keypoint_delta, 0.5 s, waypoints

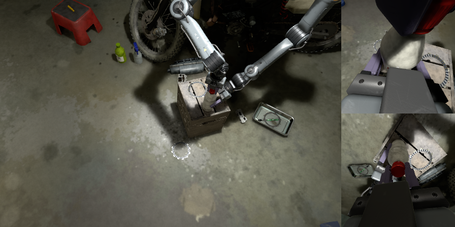R 231 1114 698, 1 100 0, -91 0 42, 33. L 231 1235 699, -76 57 -31, -39 -1 92, 67. Base. Camera 1613, 0 90 45, 100 0 0

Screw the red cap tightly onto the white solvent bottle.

R499500500519499490484499510 L498499502489500518514500471 B500500500
